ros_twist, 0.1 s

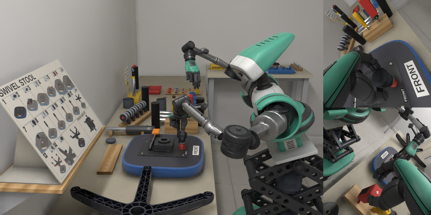R 440 -305 278, -1 -2 -100, -26 97 -2, 41, tips 15 19 125, 24 74 125, 6 75 126, -10 40 66, -22 39 60. L 500 79 144, 2 -4 -100, -17 99 -4, 57, tips 15 -11 124, 24 -83 125, 7 -83 126, -10 -40 63, -21 -39 56. Base. Camera 430 1556 777, 10 -94 -32, -99 -10 -2

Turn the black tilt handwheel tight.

right_twist: {linear: {x: 0.000, y: 0.000, z: 0.000}, angular: {x: 0.00, y: 0.00, z: 0.00}}
right_gripper: {position: 0.040}
right_thumb: {thumb_x: 0.000, thumb_y: 0.000, thumb_z: 0.000}
right_index: {index_x: 0.000, index_y: 0.000, index_z: 0.000}
right_middle: {middle_x: 0.000, middle_y: 0.000, middle_z: 0.000}
right_ring: {ring_x: 0.000, ring_y: 0.000, ring_z: 0.000}
right_little: {little_x: 0.000, little_y: 0.000, little_z: 0.000}
left_twist: {linear: {x: -0.004, y: 0.000, z: 0.000}, angular: {x: -0.04, y: 0.12, z: 1.79}}
left_gripper: {position: 0.057}
left_thumb: {thumb_x: 0.000, thumb_y: 0.000, thumb_z: 0.000}
left_index: {index_x: 0.000, index_y: 0.000, index_z: 0.000}
left_middle: {middle_x: 0.000, middle_y: 0.000, middle_z: 0.000}
left_ring: {ring_x: 0.000, ring_y: 0.000, ring_z: 0.000}
left_little: {little_x: 0.000, little_y: 0.000, little_z: 0.000}
cmd_vel: {linear: {x: 0.000, y: 0.000}, angular: {z: 0.00}}
